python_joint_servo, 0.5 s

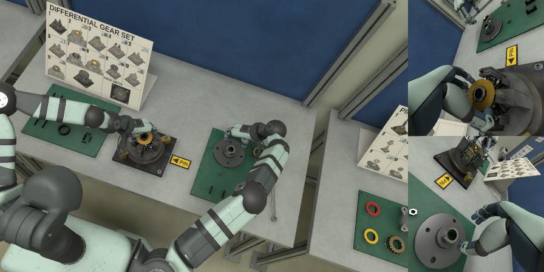R joints 116 33 12 51 -34 -69 -73, 589 -311 974, 0 1 -100, 17 98 1, 48, tips 13 9 104, 20 70 105, 5 70 105, -8 34 55. L joints 127 22 55 113 32 5 -43, 485 4 977, 4 -1 -100, -71 71 -3, 38, tips 13 -5 97, 13 -73 97, 6 -37 53, -8 -36 46. Torso joints 714. Base. Camera 33 -221 2039, 45 2 -89, 31 -94 13
right.servo_j([2.022, 0.577, 0.208, 0.895, -0.586, -1.198, -1.267])
right.gripper.move(0.048)
right.move_thumb(0.013, 0.009, 0.104)
right.move_index(0.020, 0.070, 0.105)
right.move_middle(0.005, 0.070, 0.105)
right.move_ring(-0.008, 0.034, 0.055)
left.servo_j([2.214, 0.387, 0.964, 1.980, 0.559, 0.090, -0.758])
left.gripper.move(0.038)
left.move_thumb(0.013, -0.005, 0.097)
left.move_index(0.013, -0.073, 0.097)
left.move_middle(0.006, -0.037, 0.053)
left.move_ring(-0.008, -0.036, 0.046)
torso.move(0.714)
base.move(0.000, 0.000, 0.000)

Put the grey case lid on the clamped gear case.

right.move_index(0.020, 0.069, 0.105)
right.move_ring(-0.009, 0.034, 0.056)
left.servo_j([2.309, 0.397, 0.999, 1.963, 0.600, -0.022, -0.723])
left.gripper.move(0.039)
left.move_thumb(0.013, -0.004, 0.097)
left.move_index(0.013, -0.074, 0.098)
left.move_middle(0.006, -0.036, 0.060)
left.move_ring(-0.008, -0.035, 0.050)
